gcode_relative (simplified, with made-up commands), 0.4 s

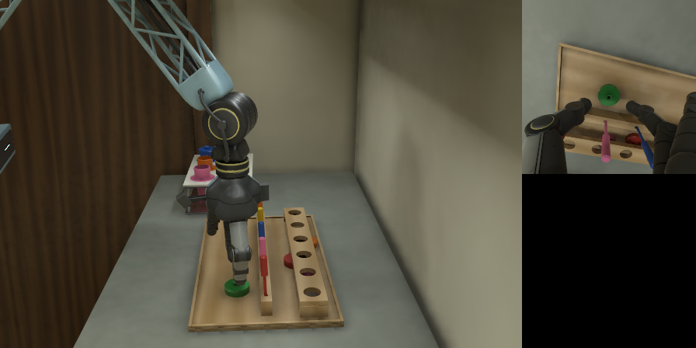R 653 -324 72, 0 0 -100, 1 100 0, 60, tips 0 -43 176, 30 125 157, 0 40 178, -30 124 157. Camera 508 -1234 570, 20 92 -33, 98 -22 -2

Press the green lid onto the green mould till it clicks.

G91 G1 X-0.5 Y1.1 Z-30.2 A-0.6 B-0.4 C0.5 S52.1
M100 (thumb) 0.0 4.6 -1.1
M100 (index) 0.0 -2.1 0.7
M100 (middle) 0.0 -5.9 -1.0
M100 (ring) 0.0 -1.7 2.2
